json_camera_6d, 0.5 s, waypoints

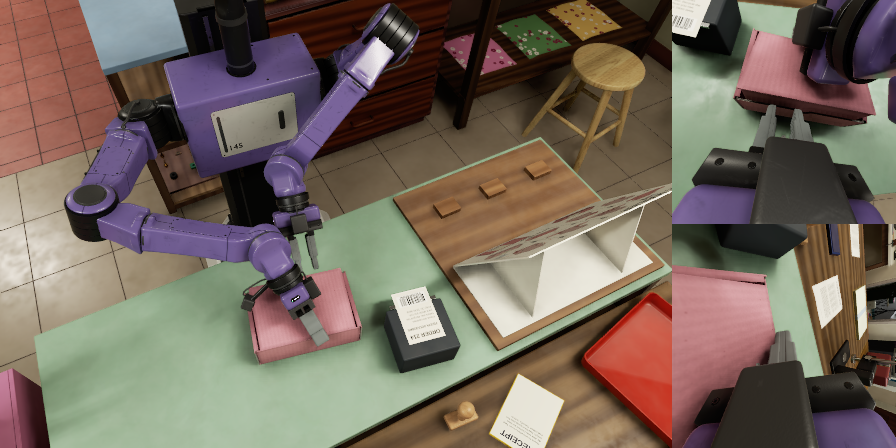R -31 224 1011, 48 85 20, 18 12 -98, 0. L -63 87 1092, 19 96 18, -96 22 -15, 24. Base. Camera 1031, -1 -58 -82
{"right": {"position": [-0.031, 0.224, 1.011], "rotation": [0.858, -0.505, 0.093, 0.178, 0.124, -0.976], "gripper": 0.000}, "left": {"position": [-0.063, 0.087, 1.092], "rotation": [0.183, 0.145, -0.972, -0.964, 0.221, -0.148], "gripper": 0.024}, "base": [0.000, 0.000, 0.000]}

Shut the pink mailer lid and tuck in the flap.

{"right": {"position": [-0.031, 0.222, 1.013], "rotation": [0.843, -0.509, 0.173, 0.122, -0.133, -0.984], "gripper": 0.000}, "left": {"position": [0.008, 0.023, 1.094], "rotation": [0.004, 0.140, -0.990, -0.965, 0.260, 0.033], "gripper": 0.024}, "base": [0.000, 0.000, 0.000]}
